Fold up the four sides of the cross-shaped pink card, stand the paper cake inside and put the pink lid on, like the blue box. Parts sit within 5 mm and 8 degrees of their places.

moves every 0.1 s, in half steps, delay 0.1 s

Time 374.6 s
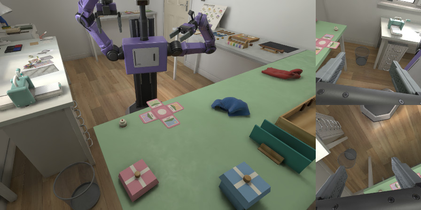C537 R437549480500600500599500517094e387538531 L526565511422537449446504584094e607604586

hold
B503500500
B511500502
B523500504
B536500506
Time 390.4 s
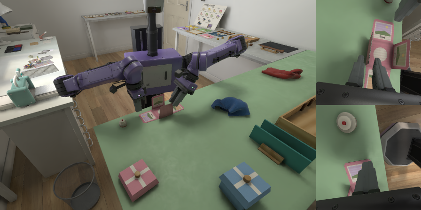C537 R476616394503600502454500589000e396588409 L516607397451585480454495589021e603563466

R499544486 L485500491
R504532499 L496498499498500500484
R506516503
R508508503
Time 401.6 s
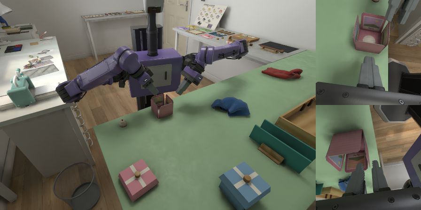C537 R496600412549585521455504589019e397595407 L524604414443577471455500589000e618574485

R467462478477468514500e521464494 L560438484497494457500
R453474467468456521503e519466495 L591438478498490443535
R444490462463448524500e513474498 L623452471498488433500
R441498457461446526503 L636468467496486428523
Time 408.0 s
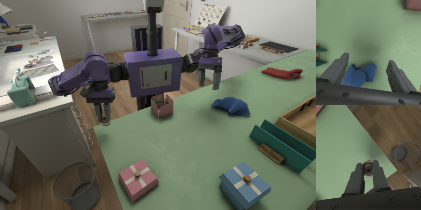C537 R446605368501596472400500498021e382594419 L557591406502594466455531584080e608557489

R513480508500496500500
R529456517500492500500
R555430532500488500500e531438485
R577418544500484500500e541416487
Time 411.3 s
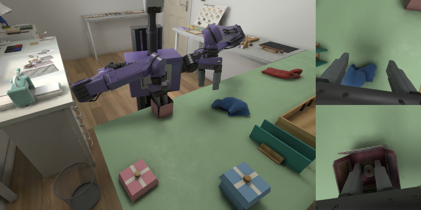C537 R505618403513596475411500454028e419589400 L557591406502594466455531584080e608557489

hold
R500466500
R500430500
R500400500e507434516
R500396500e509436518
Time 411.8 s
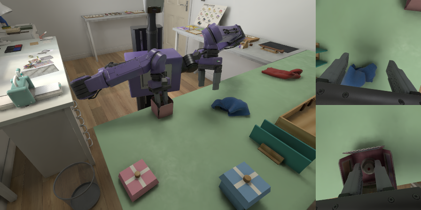C537 R505612402513596475411500454028e419585400 L557591406502594466455531584080e608557489

R496408489e505448517
R491426470498502500500e500462514
R480450429496504497500e489490506
R471474391494508497500e483522495
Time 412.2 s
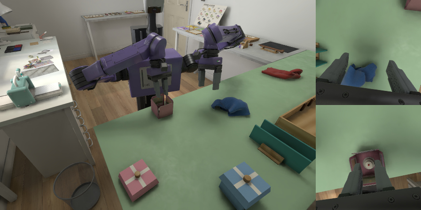C537 R504597400513596475411500455028e420576403 L557591406502594466455531584080e608557489

R462490361494508497500
R459500351492508497503
R458500348492508499500
R457500350492510499500e504544487
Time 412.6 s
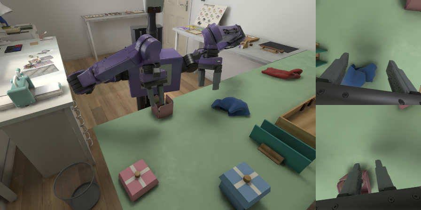C537 R498594377513595471409500459031e417580402 L557591406502594466455531584080e608557489

R457500350492510499500
R458502348492510497500
R458502348491508496500
R457502350491508496500
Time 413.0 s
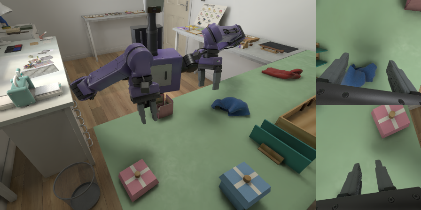C537 R491594352513594468407500464031e419587400 L557591406502594466455532584080e608557489

R461508353490508498500
R462520361492508499500
R471534389492506499500
R479544423
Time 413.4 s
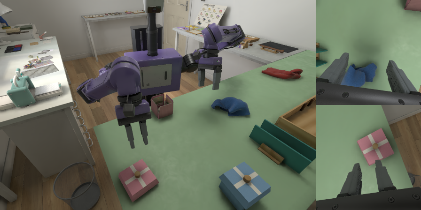C537 R484596328513592464405500468031e426589399 L557591406502594466455532584080e608557489

R489534459
hold
hold
hold
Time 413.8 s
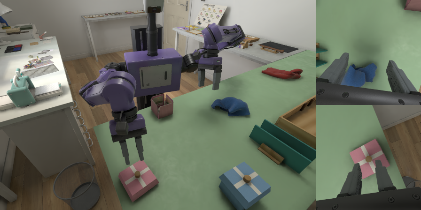C537 R482601320513592462405500469031e428591398 L557591406502594466455531584080e608557489

hold
R500502500
R501512496
R502530488
R503546480
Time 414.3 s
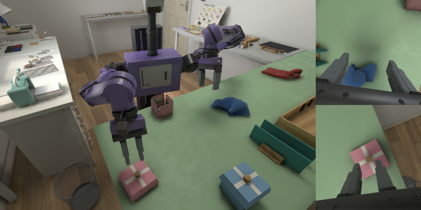C537 R482601320513591461405500469031e428592398 L557591406502594466455531584080e608557489

R506556477
R506552479500500500496
R505542485
R504528489500500500497
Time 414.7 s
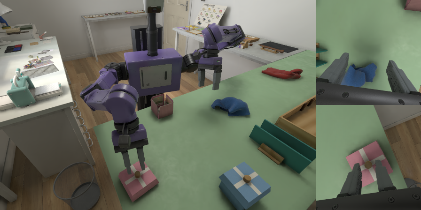C537 R483610317513592462405500469027e429595398 L557591406502594466455531584080e608557489

R503516492
R503508496
R500504498
hold
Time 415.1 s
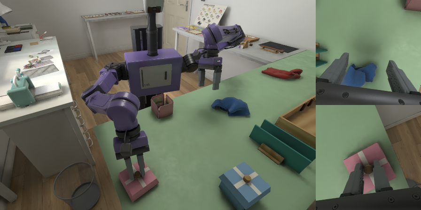C537 R484614315513592462405500469024e429596397 L557591406502594466455531584080e608557489

hold
hold
hold
R500498502500500500497
Re504508499
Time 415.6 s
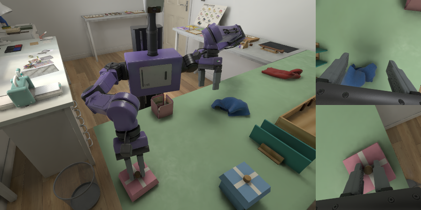C537 R484614315513592462405500469024e429596397 L557591406502594466455531584080e608557489

R500500500500500500497
hold
R500500500500500500497
hold
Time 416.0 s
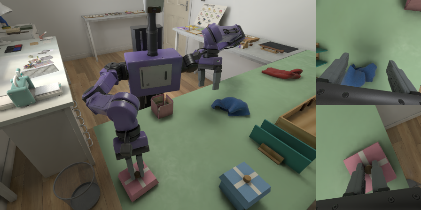C537 R484614315513592462405500469018e430597397 L557591406502594466455531584080e608557489

hold
hold
R500486500
R500460500
R500434500
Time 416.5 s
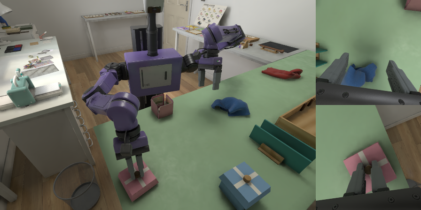C537 R483614315513592462405500469017e430597397 L557591406502594466455531584080e608557489

R500420500
R502432502
R500458500
R500484500
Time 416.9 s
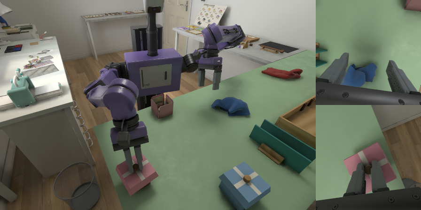C537 R483602315513592462405500469017e434589398 L557591406502594466455531584080e608557489

hold
hold
hold
R499478516500502500500
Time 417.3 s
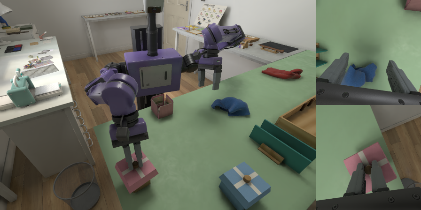C537 R483600315513592462405500469017e435588399 L557591406502594466455531584080e608557489

R500456536e483494503
R498436571500504500500e461492503
R496434601500506500500e442492504
R496452625500508500500e421494508
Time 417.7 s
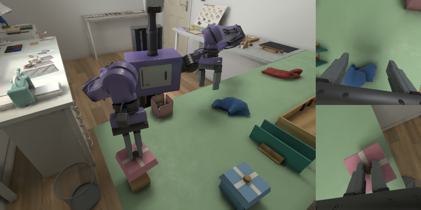C537 R484593322512591461405500470017e432587399 L557591406502594466455531584080e608557489

R496476639500508500500e412494513
R495496645502508500500e409490520
R496506650502508500500e414482525
R496508650504508501500e426472530
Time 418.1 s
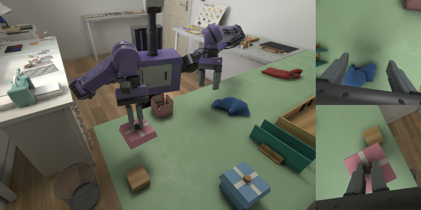C537 R483588345511591460403500475017e418586401 L557591406501594466455531584080e608557489

R496508652504508501500e438466532
R496508650504508501500e445460535
R496508650502508500500e453456536
R496508650502508500500e461454536
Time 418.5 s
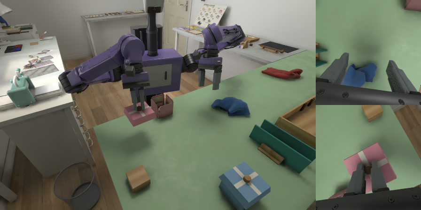C537 R482590370509591459402500479017e406581406 L557591406501594466455531584080e608557489

R494506647e471452536
R496506625504506501500e480456531
R497504597e490464525
R498504559504504501500e495478515
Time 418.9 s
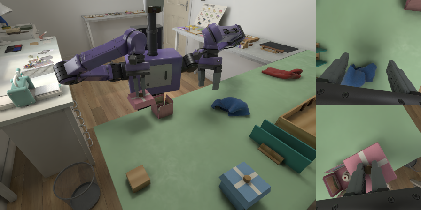C537 R481591394507591459401500483017e400574412 L557591406502594466455531584080e608557489

hold
hold
hold
hold
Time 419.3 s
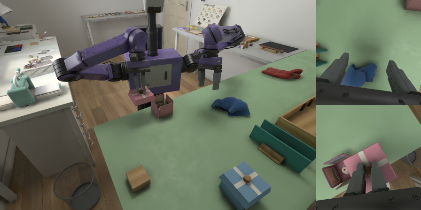C537 R481591399507591460401500484017e400571414 L557591406502594466455531584080e608557489

R518500503
R535502506
R559502510
R575504511
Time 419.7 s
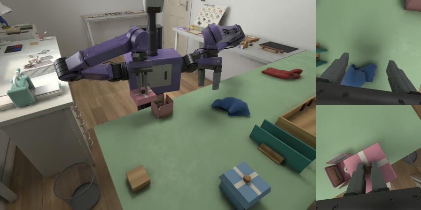C537 R485591399507591460401500484017e402570413 L557591406502594466455532584080e608557489

R585502513e581478478
R587504513e585482480
R575502511e574488485
R557506508
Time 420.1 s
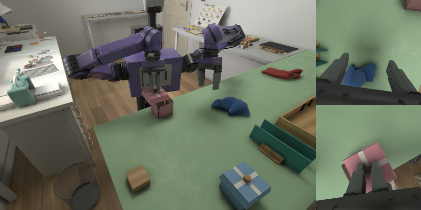C537 R499592401506592460401500484017e414566410 L557591406502594466455531584080e608557489

R534510504
R516520503
R504524501
R500524500
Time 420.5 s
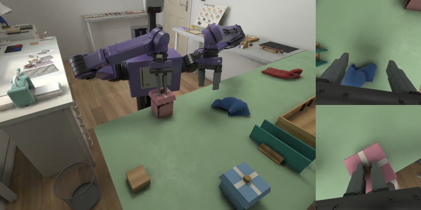C537 R505594402506592460401500484017e422565408 L557591406502594466455531584080e608557489

R498526502
R500526502
R500528502
R500526500
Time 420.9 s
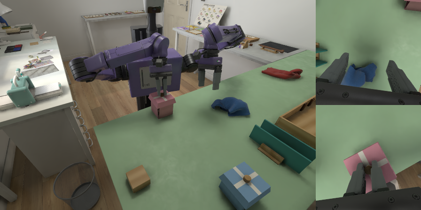C537 R504598402507591460401500484017e421567407 L557591406502594466455531584080e608557489

R500524500
R500522502
hold
hold
